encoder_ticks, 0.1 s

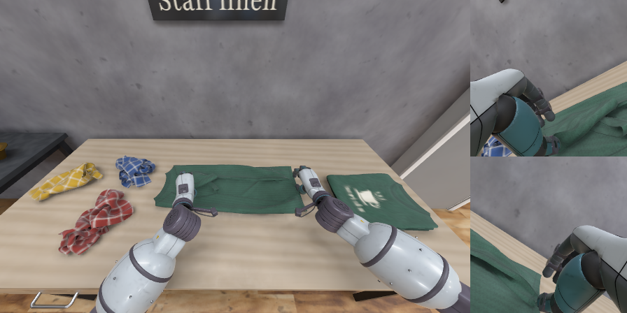R joints 23 54 -28 123 -19 -46 71, 661 -294 862, 59 -1 -81, 81 0 59, 28, tips 21 34 153, 30 82 154, 6 82 154. L joints 20 27 -27 129 -35 -68 58, 624 203 873, 56 17 -81, -77 -24 -59, 27, tips 21 -34 153, 30 -82 155, 6 -81 154. Torso joints 482. Base. Head 0 43. Camera 198 0 1451, 73 0 -68, 0 -100 0
2309,2667,1733,3451,1833,1530,2855,28,21,34,153,30,82,154,6,82,154,2274,2359,1745,3516,1645,1273,2706,27,21,-34,153,30,-82,155,6,-81,154,482,0,0,2048,2048,2537

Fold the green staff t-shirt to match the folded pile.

2327,2697,1728,3477,1905,1497,2835,26,21,35,153,30,81,155,6,81,155,2284,2373,1751,3550,1712,1239,2662,27,21,-34,153,30,-82,155,6,-82,154,482,0,0,2048,2048,2536
